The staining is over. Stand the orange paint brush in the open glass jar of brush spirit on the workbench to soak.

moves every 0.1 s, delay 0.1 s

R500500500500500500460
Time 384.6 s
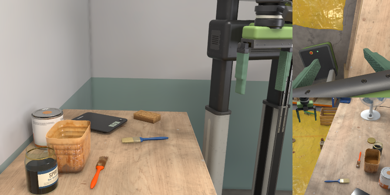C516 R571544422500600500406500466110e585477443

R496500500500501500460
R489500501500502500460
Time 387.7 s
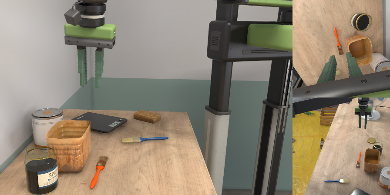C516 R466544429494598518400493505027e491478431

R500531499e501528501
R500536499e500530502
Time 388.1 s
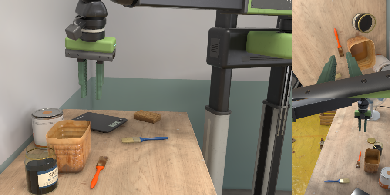C516 R466552429494598517400493505027e491487431

R500538500e501531502
R500537500e501531501
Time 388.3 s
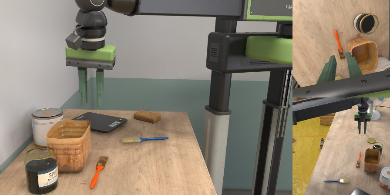C516 R466557429494598517400493505027e490492431

R500537500e501531500
R500537500e501531500
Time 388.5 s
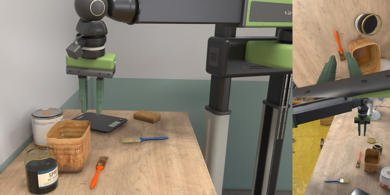C516 R466563429494598517400493505027e490497431

R500538500e501531501
R500538500e501531501
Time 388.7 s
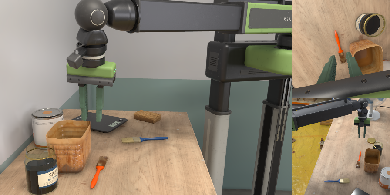C516 R466567429494598517400493505027e490502431

R500538500e501531501
R500538500e501531500
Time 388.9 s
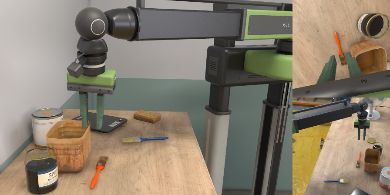C516 R466573429494598517400493505027e490507431

R501538499e501531500
R501537499e501531500
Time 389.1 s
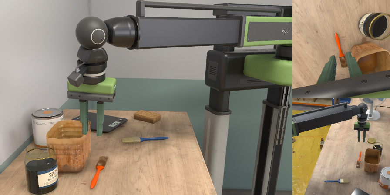C516 R466578429494598517400493505027e490512431

R500538499e501531500
R500538500e501531501
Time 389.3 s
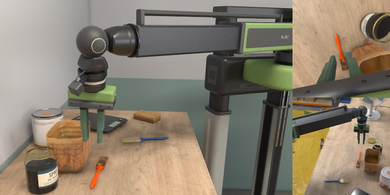C516 R466583429494598517400493505027e491517431

R500538500e500531501
R500538500e501531501
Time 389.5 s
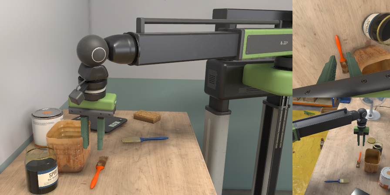C516 R466588429494598517400493505027e490522431

R500537500e501531500
R500537500e501531500
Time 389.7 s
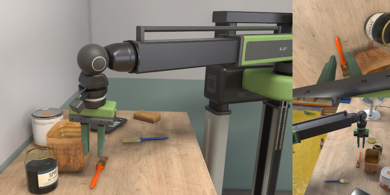C516 R466593429494598517400493505027e491527431

R500536500e501531500
R500533500e501531499
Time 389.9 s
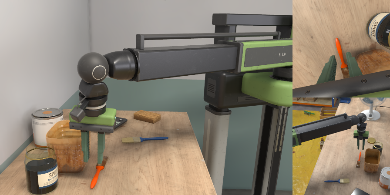C516 R466598429494598517400493505027e490532431

R500528500e502528498
R500521500e502521498
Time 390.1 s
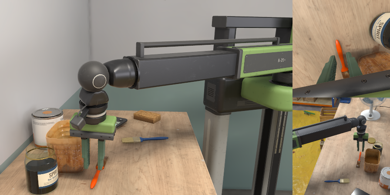C516 R466602429494598517400493505027e491537431

hold
hold
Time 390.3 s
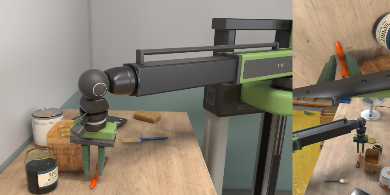C516 R466607429494598518400493505027e491541431

hold
hold
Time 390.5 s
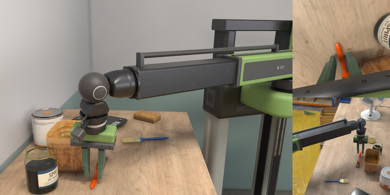C516 R466608429494598518400493505027e491542431

R501499499503500498514
R501498499506500495500
